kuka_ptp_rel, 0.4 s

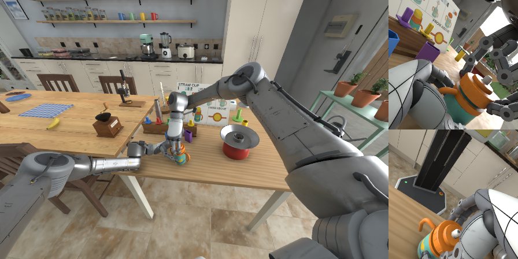R joints 98 34 -122 63 -22 81 46, 607 -83 875, 1 -1 -100, -91 42 -1, 52, tips 13 15 134, 26 83 135, 7 84 135, -11 46 61. L joints 72 28 -112 63 30 52 123, 615 -82 814, -68 -68 -25, -71 71 -1, 54, tips 12 -12 134, 25 -81 135, 6 -82 135, -11 -80 131. Torso joints 645. Base. Head -17 38. Camera 140 -25 1356, 75 -22 -62, -29 -96 0

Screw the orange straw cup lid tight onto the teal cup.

R: PTP_REL {A1 1.18, A2 12.31, A3 -1.28, A4 20.11, A5 7.37, A6 -33.30, A7 30.75}
R: GRIP(37.4)
R: SET_thumb({thumb_x -1.0, thumb_y 0.3, thumb_z -0.8})
R: SET_ring({ring_x 0.0, ring_y 1.5, ring_z 0.0})
L: PTP_REL {A1 -0.06, A2 -0.06, A3 -0.03, A4 -0.13, A5 0.01, A6 0.08, A7 -0.02}
L: GRIP(39.1)
